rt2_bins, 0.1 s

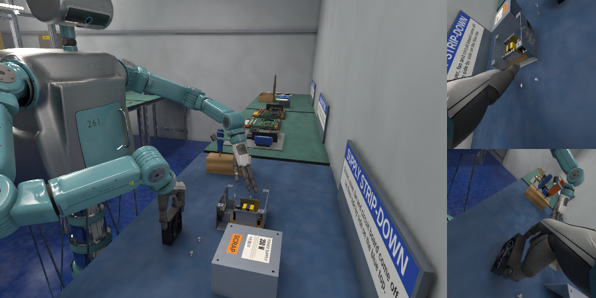R 409 -105 73, 0 0 -100, 10 99 0, 51, tips 15 2 124, 15 92 126, 7 45 63. L 533 235 52, 3 24 -97, -57 80 18, 28, tips 55 -104 74, 27 -143 97, 4 -151 105. Base. Camera 713 -690 500, -25 91 -33, 96 27 2

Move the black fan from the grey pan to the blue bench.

0 128 128 128 128 128 128 157 127 118 128 128 137 128 128 128 128 128 128 128 128 128 128 180 128 128 128 128 128 128 128 128 128 128 128 128
